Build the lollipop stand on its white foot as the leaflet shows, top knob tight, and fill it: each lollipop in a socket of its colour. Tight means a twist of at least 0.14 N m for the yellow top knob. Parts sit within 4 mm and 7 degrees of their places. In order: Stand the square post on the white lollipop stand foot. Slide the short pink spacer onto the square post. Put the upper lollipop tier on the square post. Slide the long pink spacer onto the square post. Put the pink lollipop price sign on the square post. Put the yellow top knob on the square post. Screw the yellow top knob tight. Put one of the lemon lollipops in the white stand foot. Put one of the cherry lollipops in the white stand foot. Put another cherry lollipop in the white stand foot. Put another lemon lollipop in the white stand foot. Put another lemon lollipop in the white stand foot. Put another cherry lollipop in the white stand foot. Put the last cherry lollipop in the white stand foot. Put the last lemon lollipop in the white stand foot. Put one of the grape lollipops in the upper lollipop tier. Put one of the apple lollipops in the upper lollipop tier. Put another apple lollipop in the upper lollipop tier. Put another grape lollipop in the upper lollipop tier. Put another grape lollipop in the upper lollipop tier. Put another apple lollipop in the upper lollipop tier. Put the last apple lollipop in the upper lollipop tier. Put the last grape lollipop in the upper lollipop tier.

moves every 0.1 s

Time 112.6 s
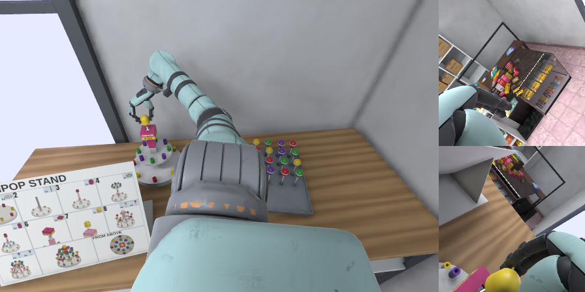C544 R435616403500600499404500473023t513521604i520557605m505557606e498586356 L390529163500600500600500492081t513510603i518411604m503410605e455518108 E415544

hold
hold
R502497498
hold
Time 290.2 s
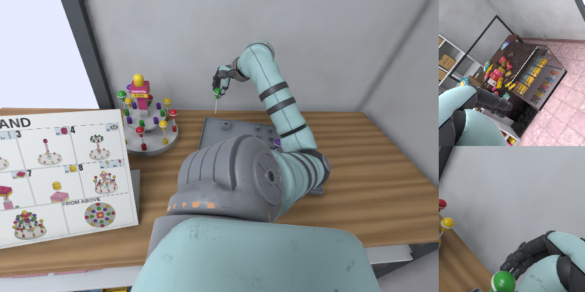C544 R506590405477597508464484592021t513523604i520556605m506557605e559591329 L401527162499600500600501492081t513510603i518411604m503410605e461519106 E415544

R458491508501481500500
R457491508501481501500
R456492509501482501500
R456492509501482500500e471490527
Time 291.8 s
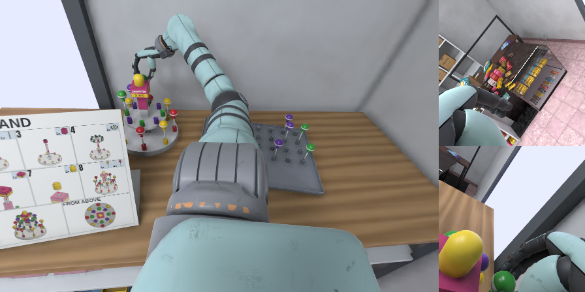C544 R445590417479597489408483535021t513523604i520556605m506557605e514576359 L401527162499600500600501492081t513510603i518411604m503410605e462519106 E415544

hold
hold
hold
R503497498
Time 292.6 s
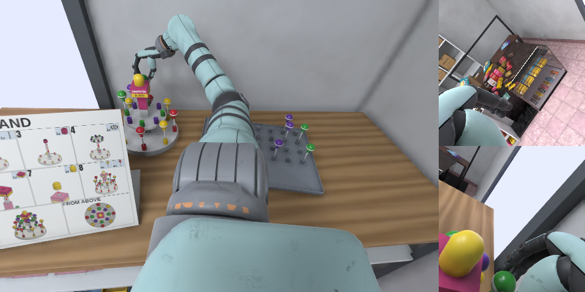C544 R446590417479597489408483535020t512523604i521556605m505557605e515576359 L401527162499600500600500492081t513510603i518411604m503410605e462519106 E415544

Rt500506499i499497500m500497499
hold
R499499499i499497499
R499500500
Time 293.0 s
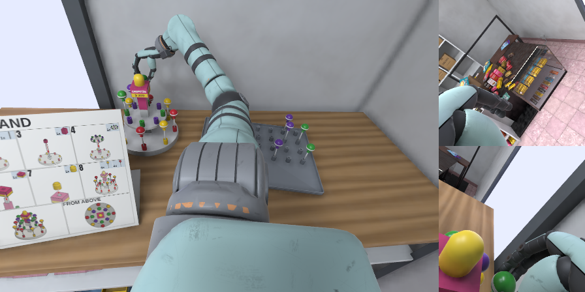C544 R445590417479597489408483535021t512523604i520556606m505557605e514576359 L401527162500600500600500492081t513510603i518411604m503410605e462519106 E415544

R499501500
R500503499
R500503498
R501503499
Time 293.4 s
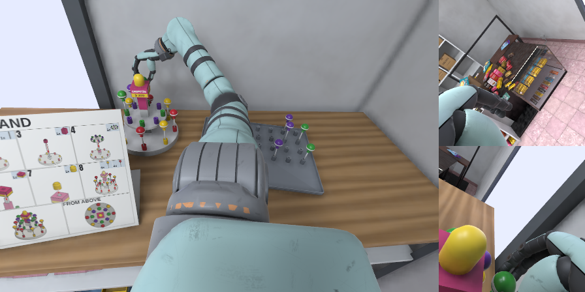C544 R445592417479597489408484535021t512523604i520556605m505557605e514577358 L401527162500600500600500492081t513510603i518411604m503410605e462519106 E415544

R502504499
R502504499
R501503499
R501503499500500501500
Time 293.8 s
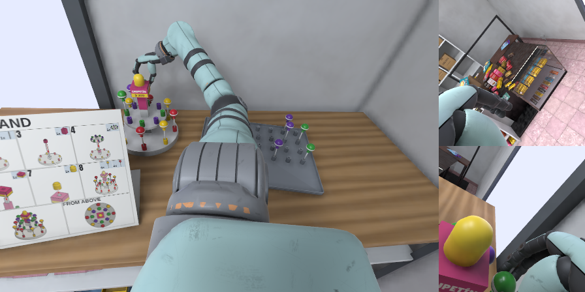C544 R445595417479597489408483535021t512523604i520556605m505557605e514578358 L401527162500600500600500492081t513510603i518411604m503410605e462519106 E415544

R501503499
R501502499t501503500i500498500m500498500
Rt499500500i500499500m500499500
Rt500499500i500501500m500501500
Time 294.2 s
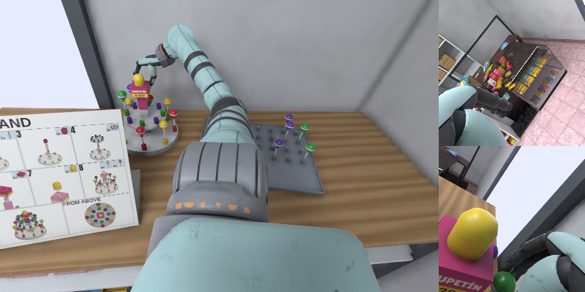C544 R445596417478597489408483535022t512522605i520556605m505557605e514579357 L401527162500600500600500492081t513510603i518411604m503410605e462519106 E415544

R501498499t500499500i500502500m500502500
Rt500498500i500503500m500503500
Rt500497500i500503500m500503500
Rt500497500
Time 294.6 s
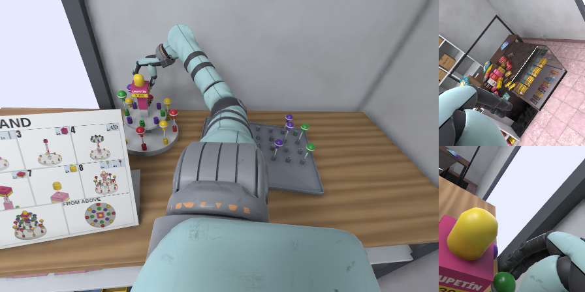C544 R445596417478597489408483535028t511519605i520559605m505560605e514579358 L401527162500600500600500492081t513510603i518411604m503410605e462519106 E415544

Rt501498500i500502500m500501500
hold
Rm501500500
hold
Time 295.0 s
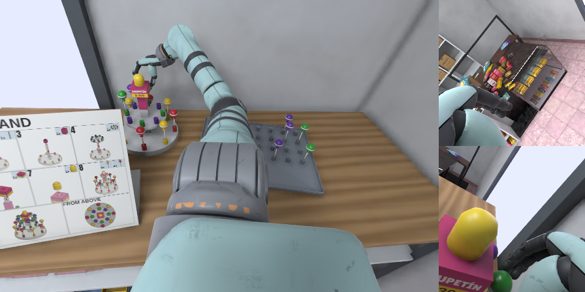C544 R445596417478597489408483535030t512518605i520561605m505561605e514579357 L401527162500600500600500492081t513510603i518411604m503410605e462519106 E415544

hold
hold
R503490500
R507482501t500498500i500502500m500502500
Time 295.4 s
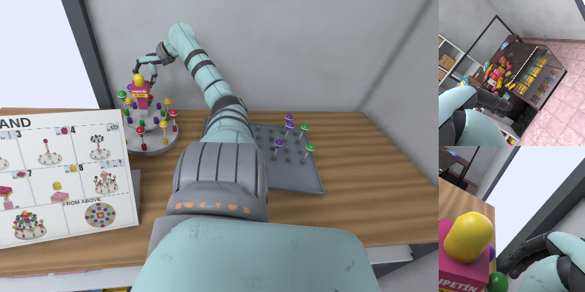C544 R446594417478597489408483535030t512518605i520561605m506561605e514578358 L401527162500600500600500492081t513510603i518411604m503410605e462519106 E415544

R517482500500502500500
R528487499500504500500
R539495498501506500500
R548501498502507499500
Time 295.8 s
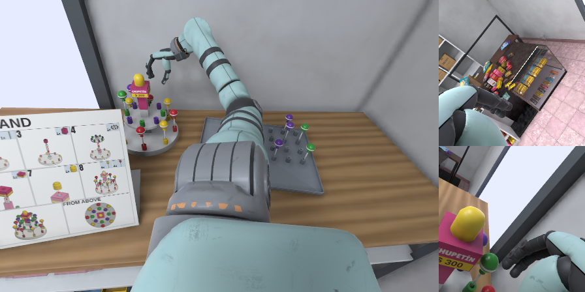C544 R459590418477597492411482541034t512516605i520563605m506563605e523578356 L401527162500600500600500492081t513510603i518411604m503410605e462519106 E415544

R553505497502508499500
R554507497501509499500e533514483
R553507497501509498500e529513482
R553506497501509498500
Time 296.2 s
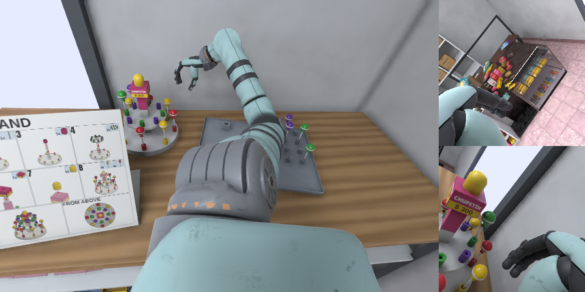C544 R482594417478598498417482553034t512516605i520563605m506563605e538584349 L401527162500600500600500492081t513510603i518411604m503410605e461519106 E415544

R553506497501509499500
R553507497502509499500
R553507497502509498500
R553507497501509498500e520506481
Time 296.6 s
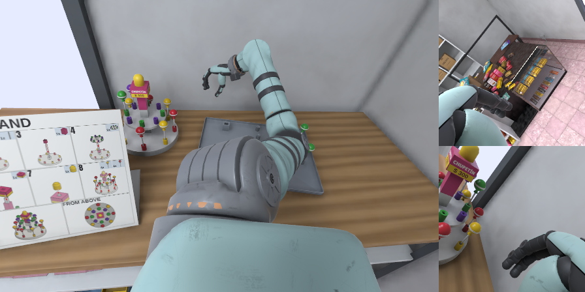C544 R506597417480598504425482563034t512516605i520563605m506563605e550588340 L401527162500600500600500492081t513510603i518411604m503410605e461519106 E415544

R553507498501510498500e517506482
R552506498501510498500e516505482
R552506498501510498500
R552507498501510498500
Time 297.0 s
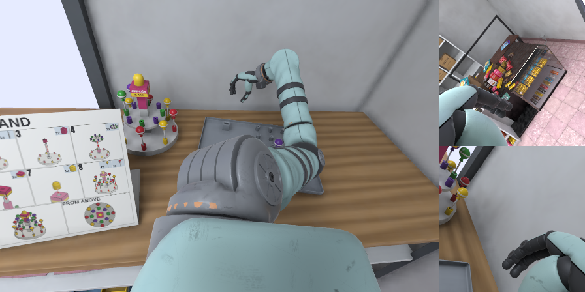C544 R529600416483598508435482574034t512516605i520563605m506563605e557590332 L401527162499600500600501492081t513510603i518411604m503410605e461519106 E415544

R552506497502509498500
R552506497502509498500
R552506498501510497500e508500490
R551506498501509497500
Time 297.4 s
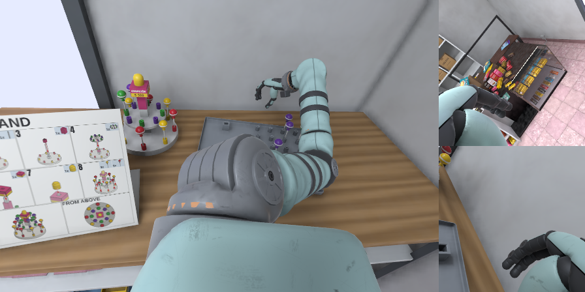C544 R552603416487598512445483582034t512516605i520563605m506563605e562589326 L401527162499600500600501492081t513510603i518411604m503410605e461519106 E415544

R551507498501509498500
R551507498501509498500
R547508499501508498500
R541510500501507498500
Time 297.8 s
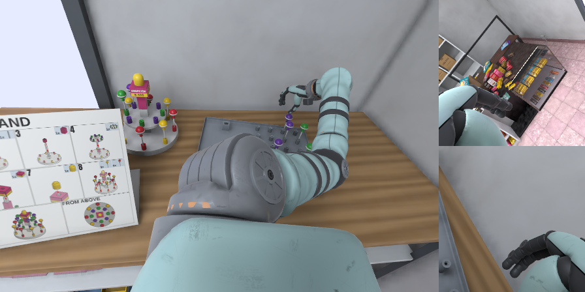C544 R574608415490598515455482588034t512516605i520563605m506563605e566586324 L401527162499600500600501492081t513510603i518411604m503410605e461519106 E415544

R526512501501504498500
R511512501500502498500
R502507501500501499500
hold
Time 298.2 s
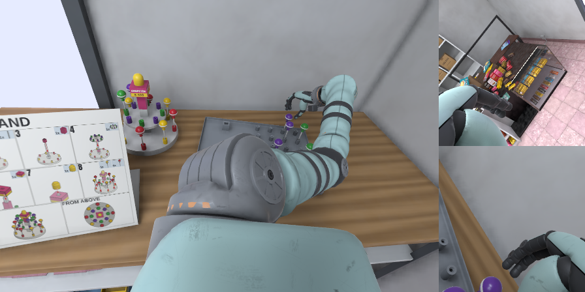C544 R579612416492598516458482589034t512516605i520563605m506563605e565586325 L401527162499600500600501492081t513510603i518411604m503410605e461519106 E415544

hold
hold
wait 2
R499499500
R498499500
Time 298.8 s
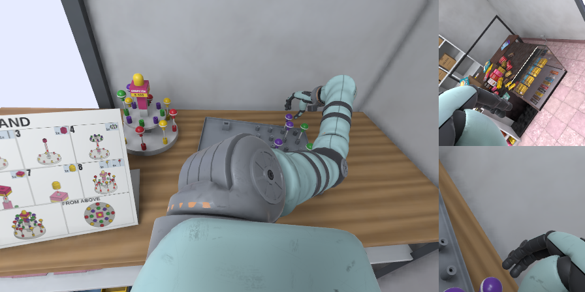C544 R579612416492598516458483589034t512516605i520563605m506563605e565586325 L401527162499600500600501492081t513510603i518411604m503410605e461519106 E415544

hold
hold
hold
R499502501
R499507503
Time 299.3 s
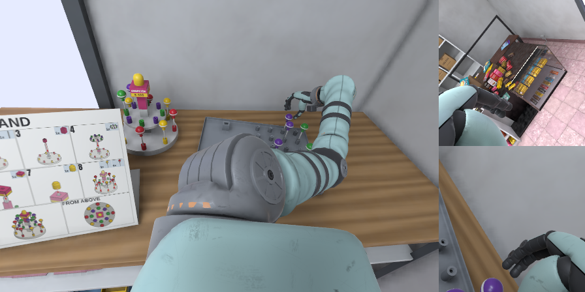C544 R579613416492598516458483589034t512516605i520563605m506563605e565586325 L401527162499600500600501492081t513510603i518411604m503410605e461519106 E415544

R499510504500501499500
R499511503t501504500i500497500m500497500
R499508501t501506500i500495500m500495500
R499503500t500506500i500495500
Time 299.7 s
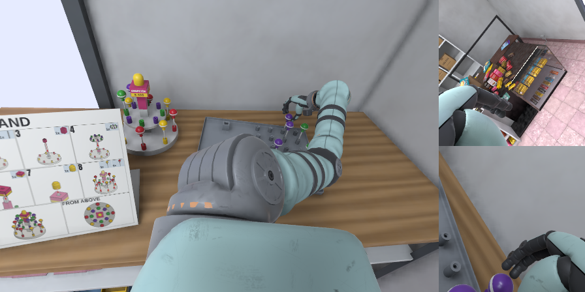C544 R578618417493599515458483589029t513519605i520560605m506560605e563588326 L401527162499600500600501492081t513510603i518411604m503410605e461519106 E415544

Rt500505500i500495500m500495500
R500499499t500505500i500495500m500495500
Rt500501500i500499500m499500500
Rt500505498i499498499m500499499
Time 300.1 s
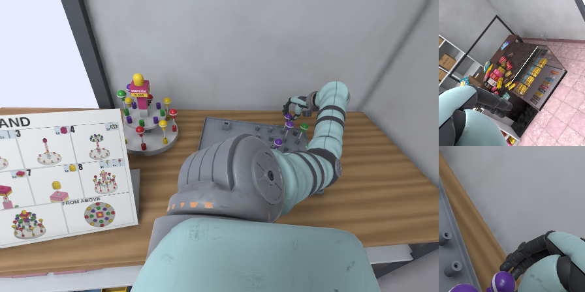C544 R578618418493599516458483589023t513522605i521557606m505557606e563588326 L401527162499600500600501492081t513510603i518411604m503410605e461519106 E415544

Rt501510497i499496499m500497499
Rt501512496i499495498m500495498
R500497500t501510497
R500490500i499494498m500494498e499498502
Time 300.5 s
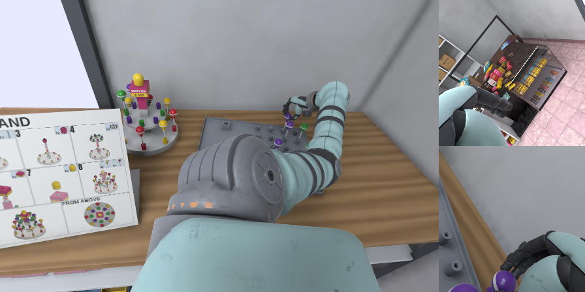C544 R578618417493599516458483589021t513524604i520557605m505557605e563588326 L401527162499600500600501492081t513510603i518411604m503410605e461519106 E415544

R499481499t501510498
R494472498500498500500i499494499m500495499
R488467496500496500500
R475467492500494500500
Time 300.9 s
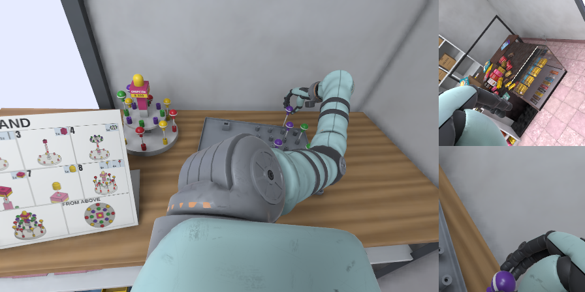C544 R576608417493599515456483588021t513523604i520557605m505557605e565585326 L401527162499600500600501492081t513510603i518411604m503410605e461519106 E415544

R462471488500492500500
R454477486500491500500
R451483486500491501500e499509493
R451487486500491501500e497509496
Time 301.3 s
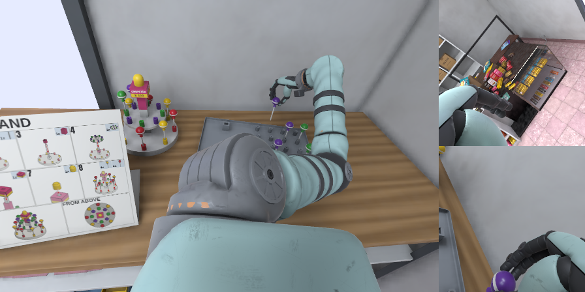C544 R557598411492599515446483582021t513523604i520557605m505557605e566588322 L401527162499600500600501492081t513510603i518411604m503410605e461519106 E415544

R450489485500490501500e498506497
R449490485499490501500e498504499
R449491485499490501500e497504501
R449492485500490501500e496503504
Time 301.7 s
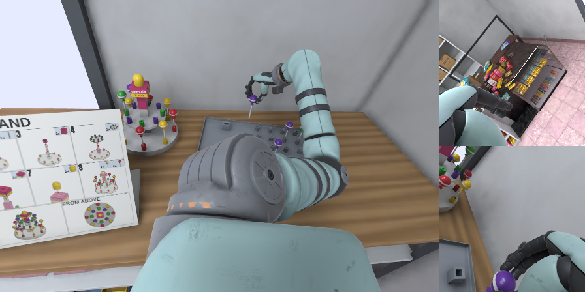C544 R535594405490599514435483574021t513523604i520557605m505557605e566590321 L401527162499600500600501492081t513510603i518411604m503410605e461519106 E415544

R449491486500490501500e495501507
R449491486500490501500e493500510
R449492486500489501500e492499512
R449491486500489501500e491497515
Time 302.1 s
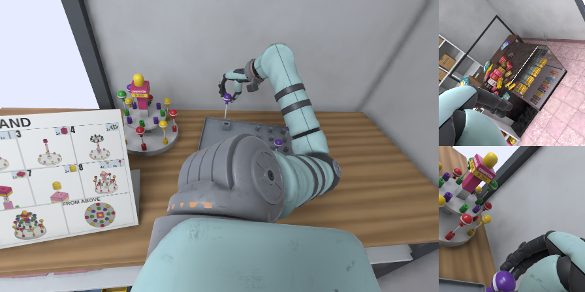C544 R513591399488598512424483563021t513523604i520557605m505557605e563590325 L401527162499600500600501492081t513510603i518411604m503410605e461519106 E415544

R449491486500490501500e489497517
R449491487500490501500e487496519
R449491488500490500500e484495522
R449491489500490500500e481494524
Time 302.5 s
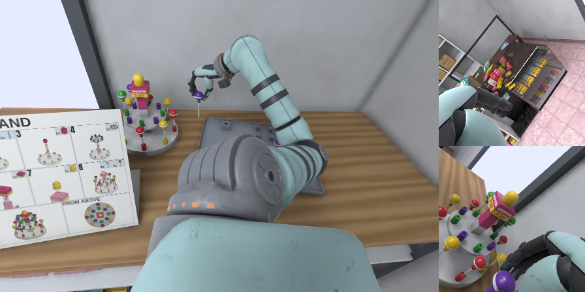C544 R491587393487599511416483551021t513523604i520557605m505557605e557588333 L401527162499600500600501492081t513510603i518411604m503410605e461519106 E415544

R449491490500490501500t500510497m500495498e479493524
R449491491500490501500e475492525
R449491493500491501500e472491525
R448491496500491501500e469490525
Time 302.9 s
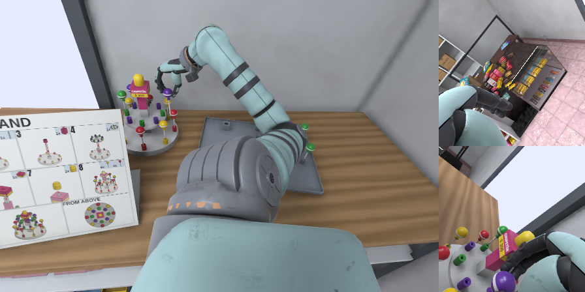C544 R468585389485599508409483538021t512523604i520557605m505557605e547584344 L401527162499600500600501492081t513510603i518411604m503410605e462519106 E415544

R449491499500491501500e465489525
R449494502501492501500
R451497503501493501500
R460505503501493501500
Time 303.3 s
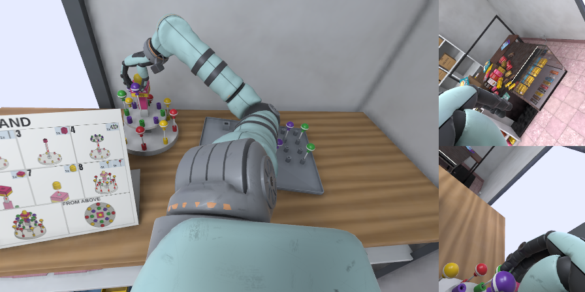C544 R445583389484599506405483527021t512523604i520556605m505557605e532578354 L401527162499600500600501492081t513510603i518411604m503410605e462519106 E415544

R472512502501495501500
R486514501500497501500
R496512500
R501506499
